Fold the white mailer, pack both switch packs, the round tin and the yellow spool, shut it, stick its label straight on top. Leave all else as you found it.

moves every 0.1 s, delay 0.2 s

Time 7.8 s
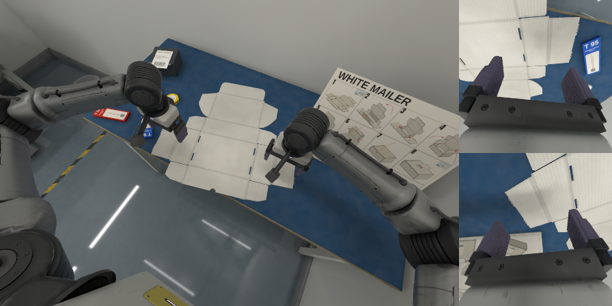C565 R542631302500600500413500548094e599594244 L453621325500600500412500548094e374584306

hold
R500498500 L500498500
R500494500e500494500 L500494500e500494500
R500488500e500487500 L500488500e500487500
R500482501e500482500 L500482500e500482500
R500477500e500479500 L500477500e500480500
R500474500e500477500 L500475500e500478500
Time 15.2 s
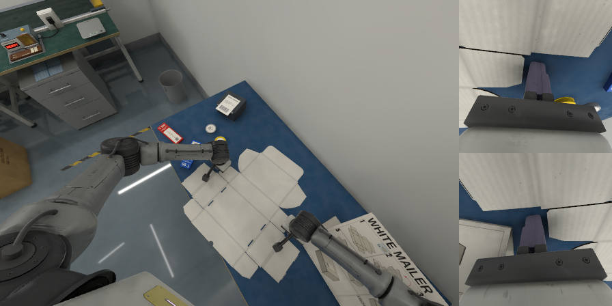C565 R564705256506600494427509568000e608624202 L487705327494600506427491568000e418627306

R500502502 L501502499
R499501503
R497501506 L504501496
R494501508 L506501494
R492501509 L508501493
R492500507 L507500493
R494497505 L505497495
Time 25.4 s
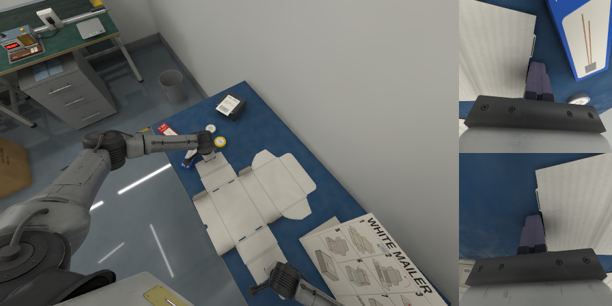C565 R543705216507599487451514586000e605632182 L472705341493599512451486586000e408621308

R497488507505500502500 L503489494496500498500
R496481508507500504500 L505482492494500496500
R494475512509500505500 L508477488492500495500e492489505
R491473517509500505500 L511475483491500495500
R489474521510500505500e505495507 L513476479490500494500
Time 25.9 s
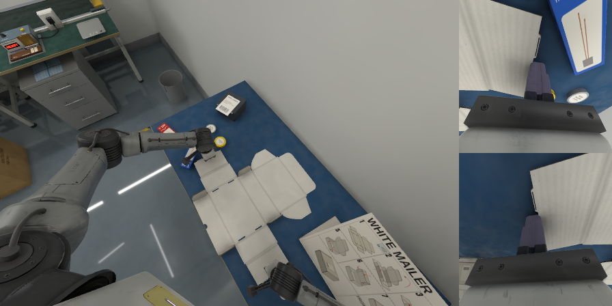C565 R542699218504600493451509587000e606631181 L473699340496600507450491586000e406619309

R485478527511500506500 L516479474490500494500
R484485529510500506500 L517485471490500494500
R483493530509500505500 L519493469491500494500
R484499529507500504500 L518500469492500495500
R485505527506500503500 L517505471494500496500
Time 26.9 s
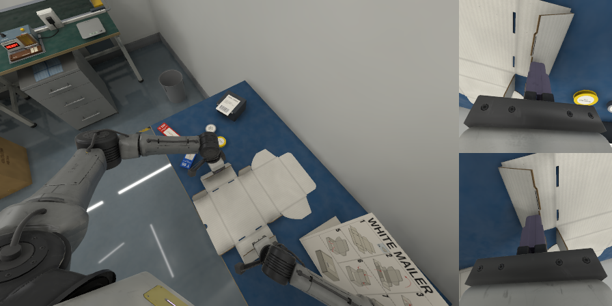C565 R528689242490598517451480585000e603633192 L486690316510598483451520585000e405620308

R489480516496493497540 L521480504505500503500
R482488526495488496540 L537488509505500503500
R479495531495485496540e480499548 L545495513505500503500e546503510
R477498531496484496540e478497547 L547499513504500502500e550502508
R477500531496483496540e475496544 L548500513504500502500
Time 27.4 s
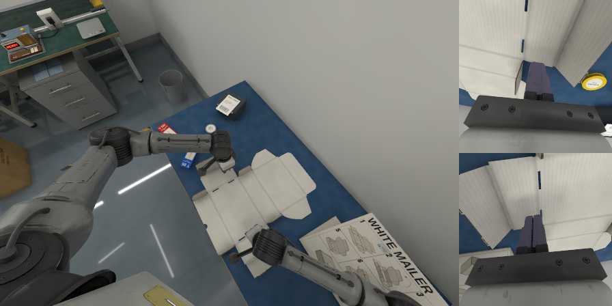C565 R522683251494599510440489579005e598634205 L498683317506599490451512586000e414620311

R477502530496483497540e474495540 L547501512505500502500
R479506529497484497537 L547502512505500502500
R482512526498484497500 L544505512504500502500
R485524521498483498500 L530514508503500502500
R489533515499484499500 L513521503
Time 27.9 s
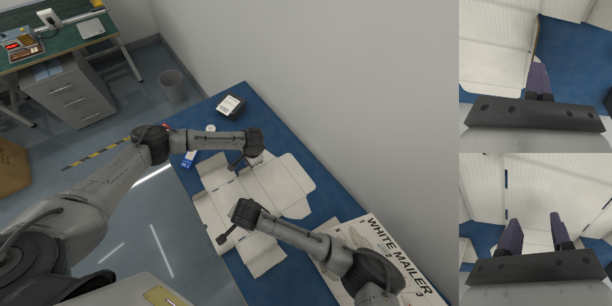C565 R510685267499600501418498557050e585632228 L524684324501600498450503587000e441621312

R492535509500487500500 L502516500
R495529506500490501500
R499516504500494500500e495501503 L500500501
Re499499503
L500500500
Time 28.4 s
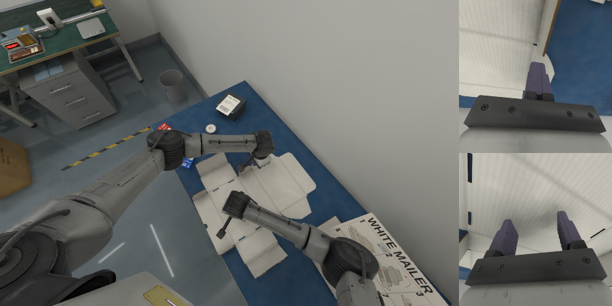C565 R506700274500600499406500535064e574634234 L530690326500600500450500587000e453622309

R500500499
hold
hold
R500507500 L498502499
R499513501 L497503498
R499514500 L496504498
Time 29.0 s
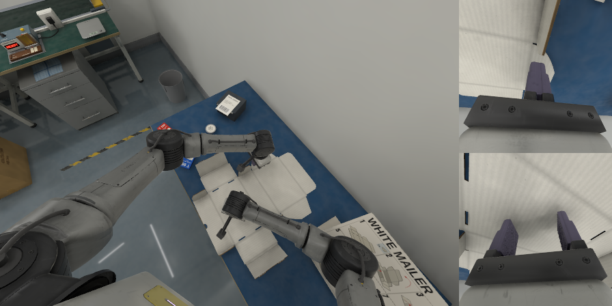C565 R506700274500600500406500535064e574633235 L530690326500600500450500587000e452622309

R499510500 L495504498
R500507500 L495504498
R500507500500500500500 L493503497
L490497495501501499500
L486493492501501498500
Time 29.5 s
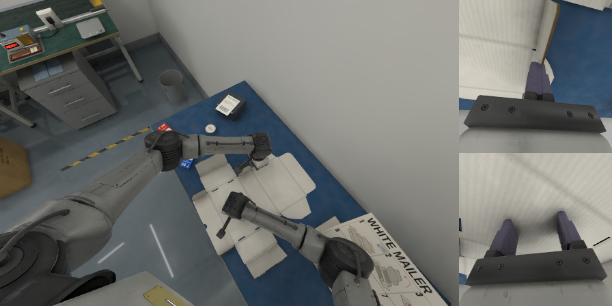C565 R505704274500600500406500535064e572635234 L528691325500600500450500587000e450624309

L480490489501500498500
L475490486501499498500
L470492483502500496500
L467497481503500494500e458499500
L466502480504500494500
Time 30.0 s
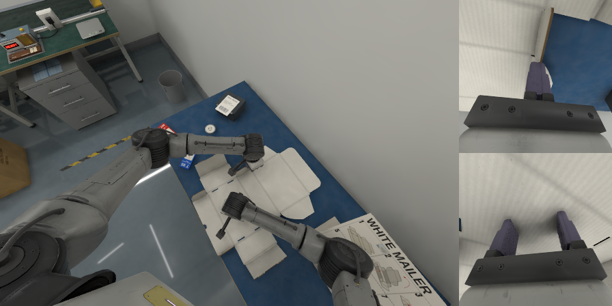C565 R505704274500600500406500535064e572635234 L523686322505600503451500587000e439623311

L467508481503500494500
L470513482502500495500
L473517484
L480519488501500499500
R500506499 L487518492501500499500
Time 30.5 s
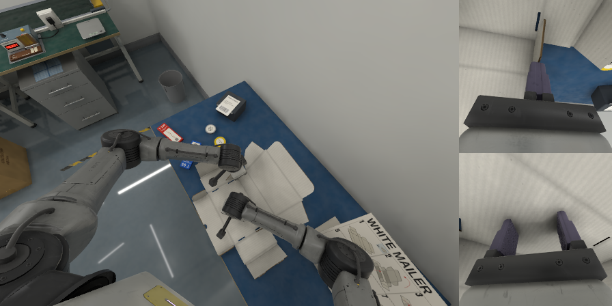C565 R505705274500600500406500535064e572635234 L507683313517598510451500587000e418623310

R500499498501496498500 L493516496
R500489495501491496500
R500476493502487494500
R502468492502485492500e505483516
R501467491502484491500e504481518 L504509500
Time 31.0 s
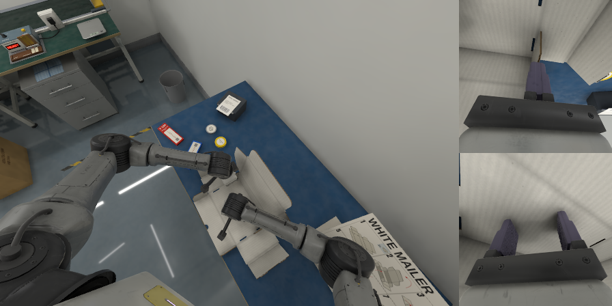C565 R505703273503600501404502529064e573634235 L500687309518598511451500587000e412624307

R500469489502483492500e502483516 L504509500500500499500
R499473485502483492500e499485514
R498477482501484491500
R495483476500484491500
R493489470500483491500
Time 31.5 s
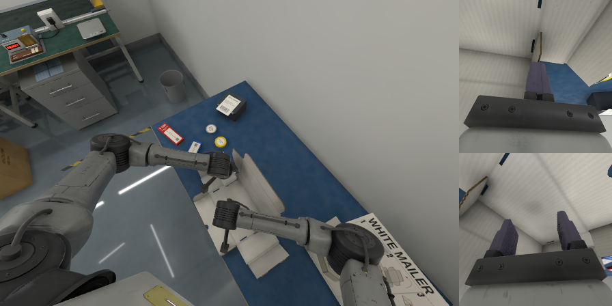C565 R504686268516598508401516499064e575625243 L500687309518598510451500587000e412624307

R492495464500484491500
R490499460499484491500
R489502459498484491500e474507506
R489505460498485491500
R493514473499490494500
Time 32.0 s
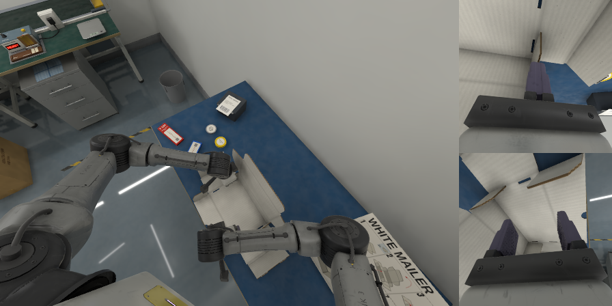C565 R499681251528595516410532469064e567625247 L500687309518598510451500587000e412624307

R497522486500495497500
R501516495500498498500
hold
hold
hold
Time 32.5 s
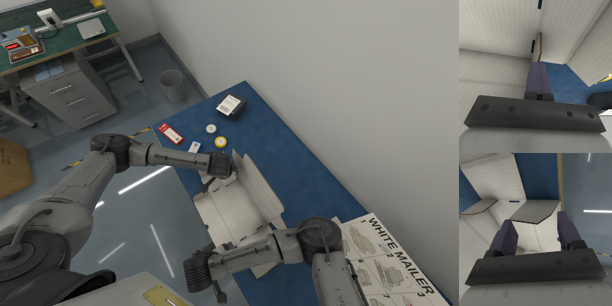C565 R495687238535592520420540455064e558629246 L500687309518598510451500587000e412624307

hold
hold
R504500499
hold
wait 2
R506507500500499500500
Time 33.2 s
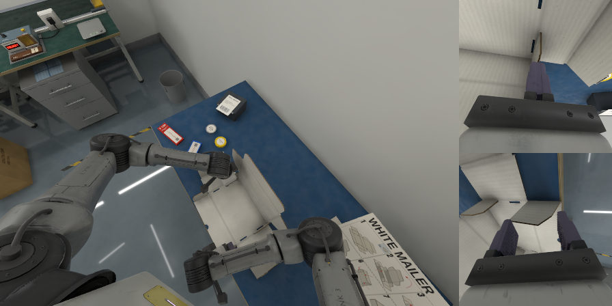C565 R496687238535592520420540455064e558629246 L500687309518598510451500587000e412624307

R510512500
R509511500500499500500
R505508501499499501500
R507505503495500508500
R512503505491500515500e535489496
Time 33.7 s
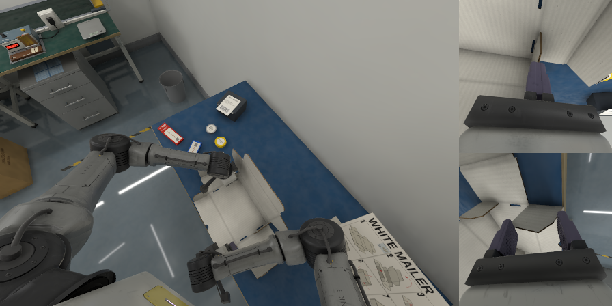C565 R497690238535591521421541454065e560630245 L500687309518598510451500587000e412624307

R516502506489500518500e543485494
R515503506488500519500
R514503506488500519500
R515504506489500519500
R515504505489500519500
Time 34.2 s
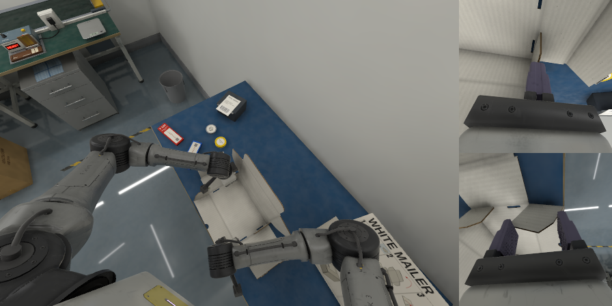C565 R502687241511599506415512449065e574624244 L500687309518598510451500587000e412624307

R515502505489500517500
R517500507492500512500
R520498511497501507495
R523497513501501499500
R521497512504500494500
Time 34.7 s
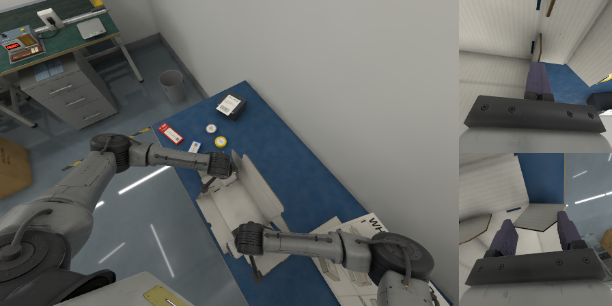C565 R509686245485598490415482450065e592617236 L500687309519598510451500587000e412624307

R521500512506500490500e502489506
R524505513507500487500
R523510512508500486500
R520515508507500487493
R514520503503500493500
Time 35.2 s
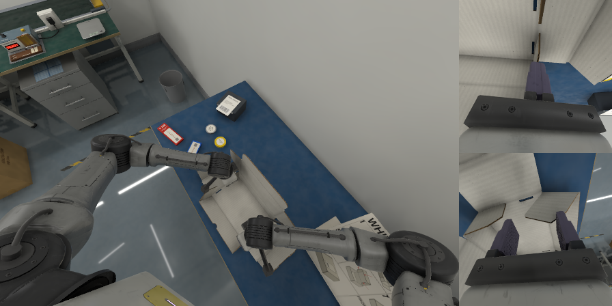C565 R519683252495600498414494449061e597611237 L501688309519598510451500587000e412624307

R508522498499500499500
R504521494499501500500
hold
R499519491
hold
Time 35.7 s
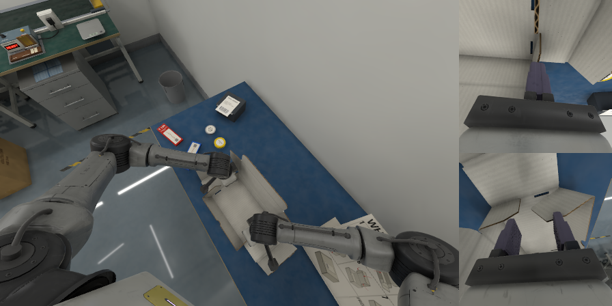C565 R524684255497600499414497449053e598609236 L500688310519598511451500587000e412624307

R499519491501499497467
R500516493501495497500
R502514494501491497500
R504512494501493497500
R505511495
R506511498
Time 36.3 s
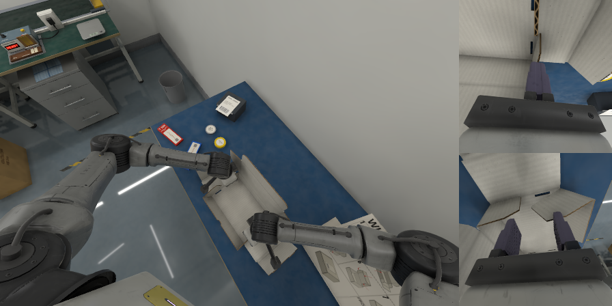C565 R524684256497600499418497443049e599607237 L500688310519598511451500587000e412624307

R508511501
R510511504
R510511505
R507510503500499499500
R503508500
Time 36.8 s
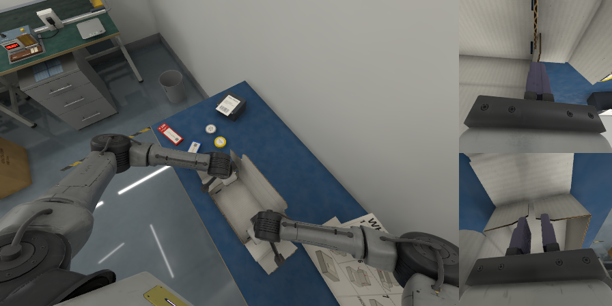C565 R528688257499600500419499442020e600607236 L500688310519598511451500587000e412624307

hold
hold
L497495498499500500530
L492485499498499501500
L480484512496498502500
L469490524492497503500
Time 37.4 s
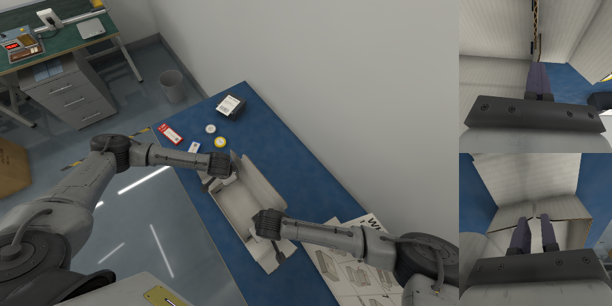C565 R529689258500600500419499441019e600607236 L500687309519598510451500587000e411624307

L463495530490497503500
L463496530490497503500
L462497530490497503500e480480503
L464500530490497503500e484482503
L467509530492497502500
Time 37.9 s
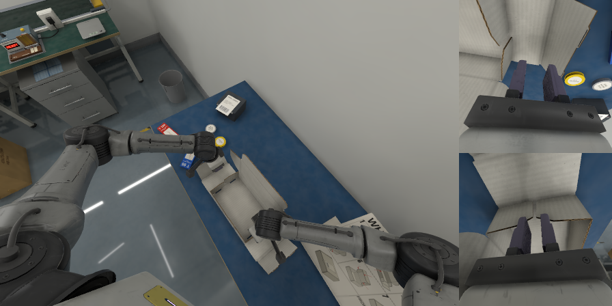C565 R529689258500600500419500441019e600607236 L484681321514599497446510584030e400614309

L472519528494498501500
L479524522496499500500
L488525514498500499500
L501533497
L514539481
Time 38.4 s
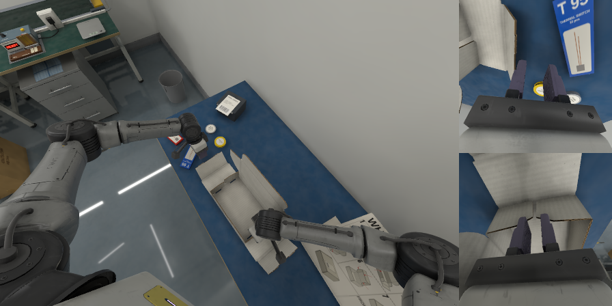C565 R529689258500600500419500441019e600607236 L468686335511598485442519579030e395611309

L523531468504500503500
L525514465506500505507
L519495474500500500500
L511482485492500494516
L509475487488500491500
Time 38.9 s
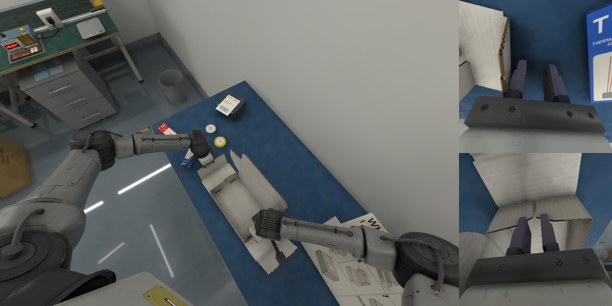C565 R529689258500600500419500441019e600607236 L475702326509599488442515580030e402620307

L514474480486500490515
L519477473488500491500e497496501
L520482471492500494500
R500507497 L520489472
L520496471501500501492
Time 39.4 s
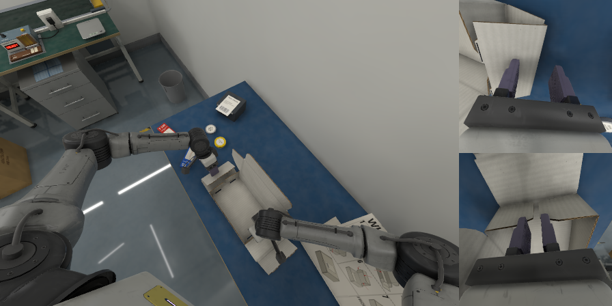C565 R529688258500600500419500441020e600607236 L481691319521594471445535576049e399618307

L520504471505500504500
L519509472508500506480
L513513480511500508500
L507516489514500510476
L501517498514500510500
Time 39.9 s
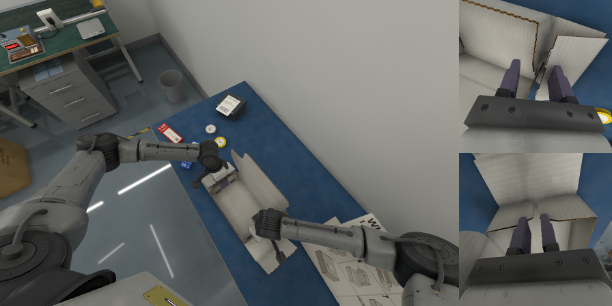C565 R529689258500600500419500441019e600607236 L492689302519595474444532576042e406622306

L499516501513500509485
L497515504510500507500
L496513504506500505500
L496511504503500503500
L497507503
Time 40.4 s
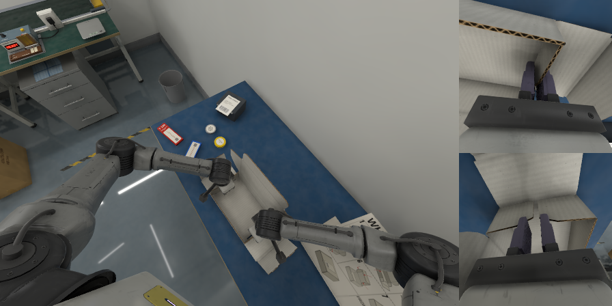C565 R529689258500600500419500441019e600607236 L494697301503600497441504581007e414627305

L498503502
hold
hold
hold
hold
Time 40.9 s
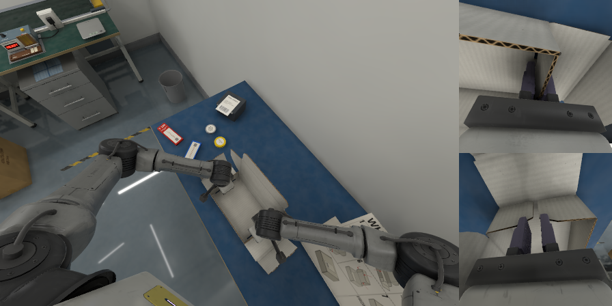C565 R529689258500600500419500441019e600607236 L492700302500600500441500581007e415628305

hold
L499500499
hold
L499501499
hold
hold
L500500499500500500523
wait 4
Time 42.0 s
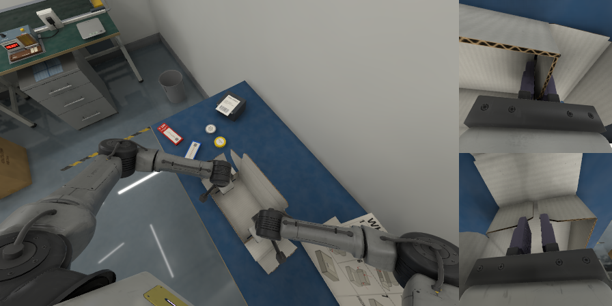C565 R529689258500600500419500441019e600607236 L492700302500600500441500581009e415628305

hold
L500499501
L504492505
L508485508
L510487502e508495507
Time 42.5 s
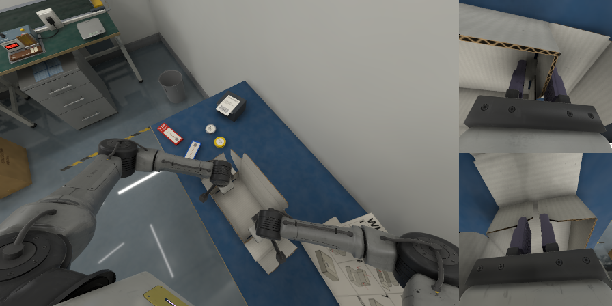C565 R529689258500600500419500441019e600607236 L493700302500600500441500581030e415628305

L510493493
L508498490
L505500492
L502500497
L499499500
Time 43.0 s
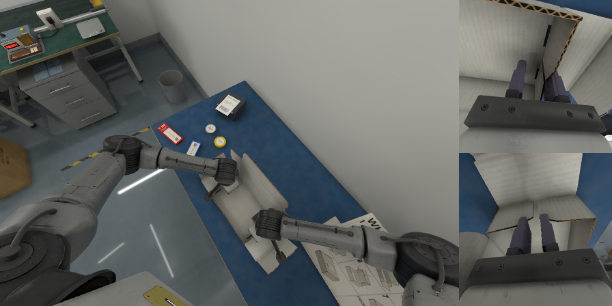C565 R529689258500600500419500441019e600607236 L497695301500600500441500581030e419626307

L496495504
L492490507
L492481506
L492473504499500499500
L486471510497500498500
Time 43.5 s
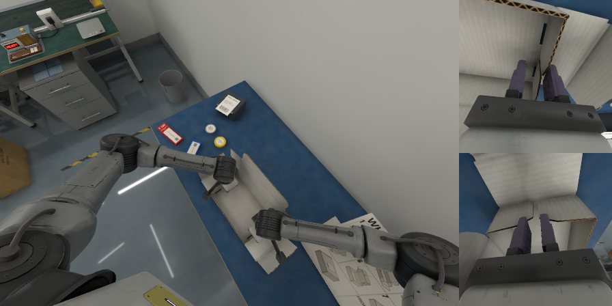C565 R529689258500600500419500441019e600607236 L496693302500600500441500581030e417625308

L478474520496500498500
L472484530496500497500
L469495536495500496500
L467500539494500496500
L468503540494500496500
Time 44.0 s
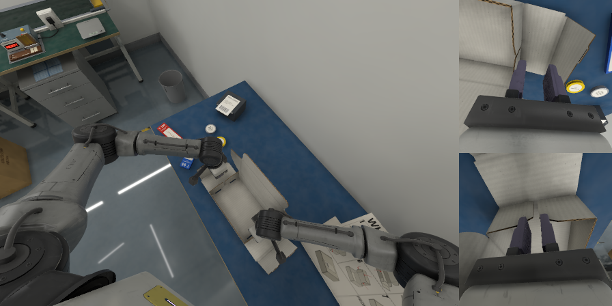C565 R529689258500600500419500441019e600607236 L485679313505600494441507581030e405616311

L470511538495500497500e485488499
L473520533496500497500
L480525525497500497500
L487525515
L494516507499500500500
